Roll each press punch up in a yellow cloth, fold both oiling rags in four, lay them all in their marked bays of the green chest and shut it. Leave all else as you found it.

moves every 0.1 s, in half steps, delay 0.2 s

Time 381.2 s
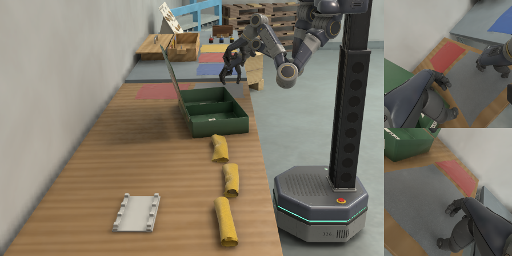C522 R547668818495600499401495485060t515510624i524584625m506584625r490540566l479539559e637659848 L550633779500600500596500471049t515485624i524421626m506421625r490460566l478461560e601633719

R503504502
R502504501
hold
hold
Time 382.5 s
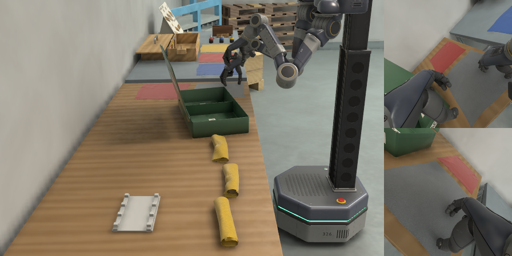C522 R550670820500600500401500485061t515509624i524585625m506585625r490540566l479539559e638660848 L550633779500600500596500471049t515485624i524421626m506421625r490460566l478461560e601633719

R520504516 L502498501
R520504516
R520504516i499499500
R520504516
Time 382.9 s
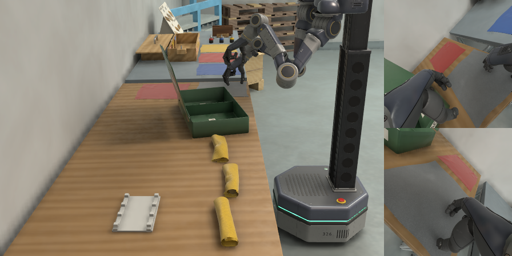C522 R554670823500600500401500485061t515509624i524585625m506585625r490540566l479539559e641661850 L550633779500600500596500471049t515485624i524421626m506421625r490460566l478461560e601633719

R520504516501500496500
R519502515502500494500
R517502514502500494500m499499501
R516502513500500493500
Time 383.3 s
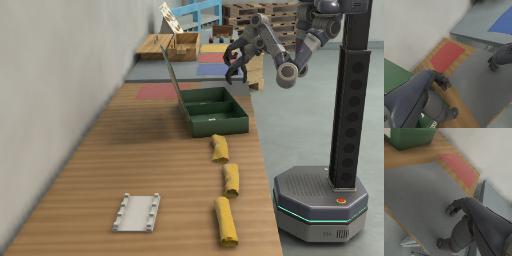C522 R557669826501600500401501485061t515509624i523584625m506585625r490540566l479539559e644661851 L550633779500600500596500471049t515485624i524421626m506421625r490460566l478461560e601633719

R516502513500500493500
R514504512502500494500m500498500
R512504508502500494500i501500500
R510504507
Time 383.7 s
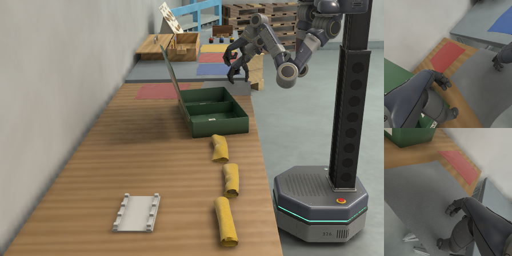C522 R560669828504600500401504485061t515509624i523584625m506585625r490540566l479539559e644661852 L550633779500600500596500471049t515485624i524421626m506421625r490460566l478461560e601633719

R508504506
Ri500501500
Rm500499501
hold
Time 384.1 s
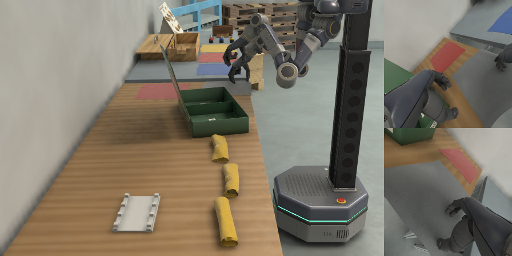C522 R561669829506600501401506484060t515509624i524584625m506584625r490540566l479539559e644661852 L550633779500600500596500471049t515485624i524421626m506421625r490460566l478461560e601633719

hold
L503506502501500506500
L506516506503500509500
L508524510504498515500
L509532511506498521500
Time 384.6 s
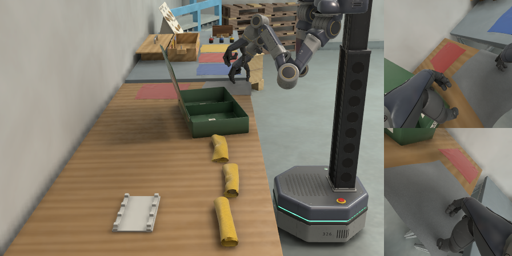C522 R561669829505600501401506484061t515509624i524585625m506584625r490540566l479539559e644661852 L550635779496600501596504471049t515485624i524421626m506421625r490460566l478461560e604636719

L510542514507498526500
L512548515507498529500
L513552516509498530500e626572531
L513552516510498531500e645568549
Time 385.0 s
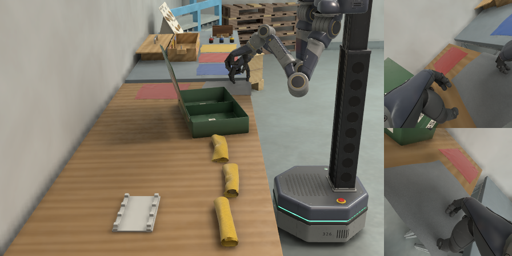C522 R561669829505600501401506484061t515509624i524585625m506584625r490540566l479539559e644661852 L551645782476597506593525473049t515485624i524421626m506421625r490460566l478461560e620649721

L512542515508498527500e630548553
L507528512506500523500e593522531
Rm500500499 L505526511505500518500e563502499
Rm500500499 L506536509503500509500e538494480
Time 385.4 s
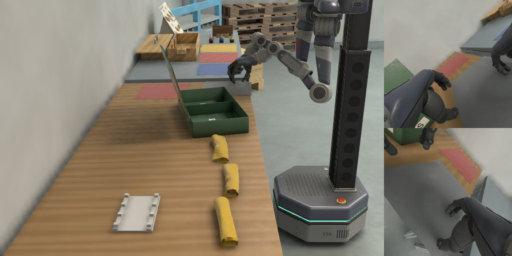C522 R561669829505600501401506484061t515509624i524585625m506584626r490540566l479539559e644661852 L552652785459590511587543476049t515485624i524421626m506421625r490460566l478461560e647659730

Rm499500500 L506544509
Rm500500501 L504542508500500500500
L504534505e501490477
L502524504e495490475
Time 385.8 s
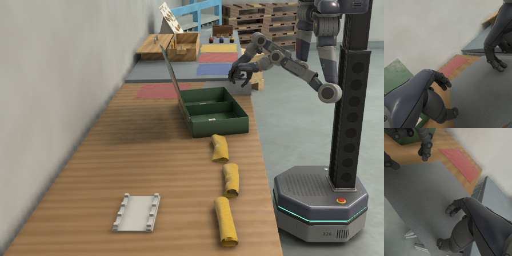C522 R561669829506600501401506484061t515509624i524585625m506584625r490540566l479539559e644661852 L553661787455588512585547477049t515485624i524421626m506421625r490460566l478461560e652657726

Ri500499500 L502516501e493492481
L502508501e497496491
Rm500501501
L502500501
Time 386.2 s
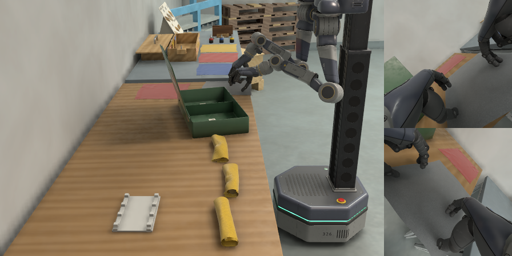C522 R561669829506600501401506485060t515509624i524584625m506584625r490540566l479539559e644661852 L553665787455588512585547477049t515485624i524421626m506421625r490460566l478461560e652656722

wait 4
L500500500
hold
hold
Rm500502500 L503500499
L503502499
L502504501
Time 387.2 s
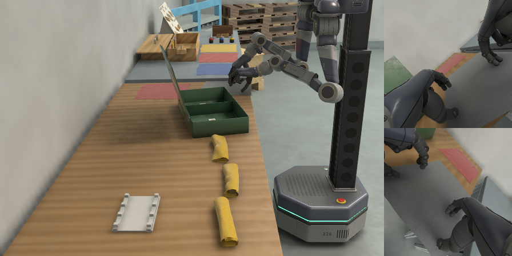C522 R561669829506600501401506485060t515509624i524584625m506584625r490540566l479539559e644661852 L553665787455588512585547477049t515485624i524421626m506421625r490460566l478461560e652655721

Ri500501500 L502506501
L502506501
L502506501
Rm499501501 L502508501t500501500
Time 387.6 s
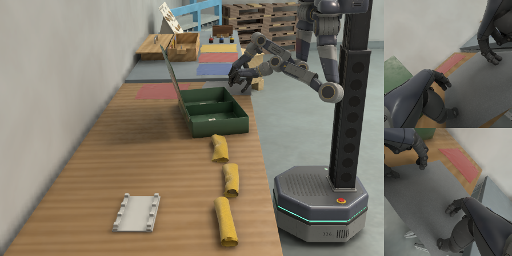C522 R561669829506600501401506485061t515509624i524584625m506584625r490540566l479539559e644661852 L553666787455588512585547477049t515485624i524421626m506421625r490460566l478461560e652655721

L500508500
Ri500499500 L499508502t500503500
Rm500501501 L499510502
hold
